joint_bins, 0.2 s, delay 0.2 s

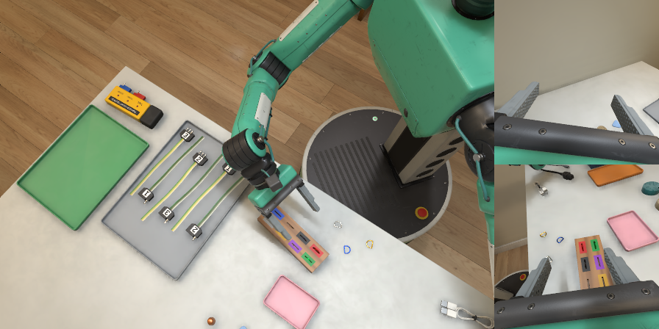R joints 46 -1 -50 95 -100 82 -42, 441 217 93, -37 74 -56, 90 44 0, 81. L joints 9 58 54 123 -114 88 0, 448 602 384, 95 10 -30, 6 -99 -12, 110. Torso joints 520. Camera 575 398 985, -7 -36 -93, -95 30 -5

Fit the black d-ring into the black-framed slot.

130 134 133 135 134 132 132 255 128 128 128 128 128 128 128 255 128
